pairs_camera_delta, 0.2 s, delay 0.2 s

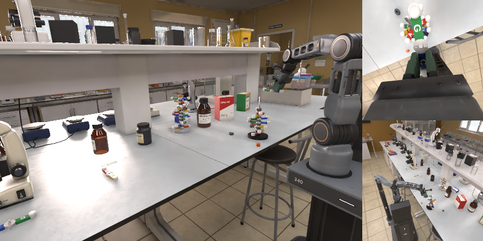R 542 -180 1167, -14 78 61, 91 -15 39, 17. Base. Camera 1369, -5 -96 -26

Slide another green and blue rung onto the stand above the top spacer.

position x=-53 y=+12 z=+52 rotation rx=-0.1 ry=+0.0 rz=-0.2 grip=-17 | base forward=+0 left=+0 turn_left=+0.0
